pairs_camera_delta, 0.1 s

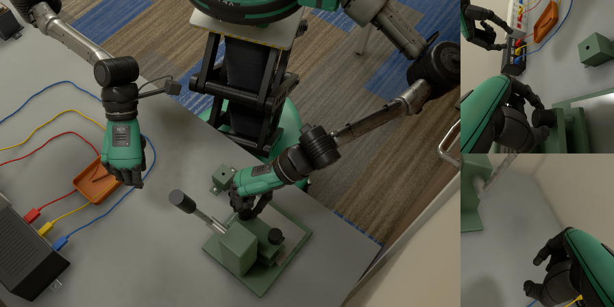R -184 44 906, 4 55 84, 0 84 -55, 14, tips 15 27 124, 15 67 125, 6 44 74, -9 40 66, -21 39 59. L 31 118 910, -15 82 55, 97 23 -7, 10, tips 14 -29 124, 21 -65 126, 6 -43 67, -10 -40 59, -21 -40 54. Base. Camera 958, -4 -49 -87

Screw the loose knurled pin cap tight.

R: position x=+0 y=-1 z=+0 grip=-1 thumb thumb_x=+0 thumb_y=+0 thumb_z=+0 index index_x=+0 index_y=+0 index_z=+0 middle middle_x=+0 middle_y=+0 middle_z=+0 ring ring_x=+0 ring_y=+0 ring_z=+0 little little_x=+0 little_y=+0 little_z=+0 | L: position x=+1 y=-1 z=+1 rotation rx=+1.0 ry=+12.2 rz=+21.8 grip=-10 thumb thumb_x=+4 thumb_y=-22 thumb_z=-8 index index_x=-2 index_y=+23 index_z=-9 middle middle_x=+1 middle_y=+0 middle_z=-3 ring ring_x=+0 ring_y=-1 ring_z=-2 little little_x=+0 little_y=+0 little_z=-1 | base forward=+0 left=+0 turn_left=+0.0
